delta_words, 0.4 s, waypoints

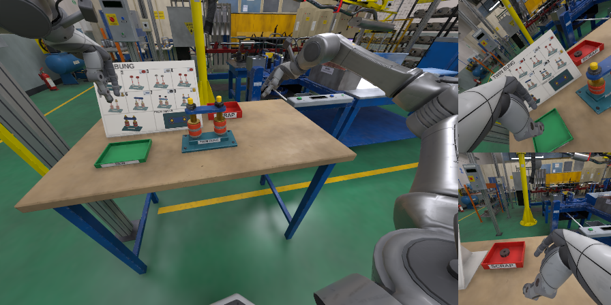R 145 199 664, -60 80 9, 14 0 99, 41, tips 12 11 134, 16 90 135, 7 47 80, -11 43 71. L -318 136 426, 0 100 0, 21 0 -98, 18, tips 15 -27 134, 17 -75 136, 7 -47 80, -11 -43 71. Base. Camera 371, 0 63 78, 100 0 0

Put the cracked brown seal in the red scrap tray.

done
